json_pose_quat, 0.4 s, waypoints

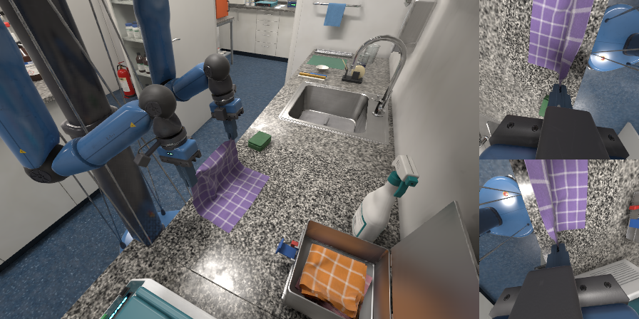R 339 -101 142, 21 -2 -98, 97 -8 21, 3. L 358 140 142, 21 -2 -98, -97 8 -21, 2. Base. Camera 614 -431 580, -28 70 -66, 93 38 1
{"right": {"position": [0.339, -0.101, 0.142], "rotation": [0.078, 0.731, 0.674, 0.072], "gripper": 0.003}, "left": {"position": [0.358, 0.140, 0.142], "rotation": [0.072, -0.675, 0.730, -0.080], "gripper": 0.002}, "base": [0.000, 0.000, 0.000]}

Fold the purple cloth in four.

{"right": {"position": [0.274, -0.096, 0.083], "rotation": [0.015, 0.735, 0.678, 0.014], "gripper": 0.004}, "left": {"position": [0.294, 0.145, 0.083], "rotation": [0.013, -0.680, 0.733, -0.017], "gripper": 0.000}}
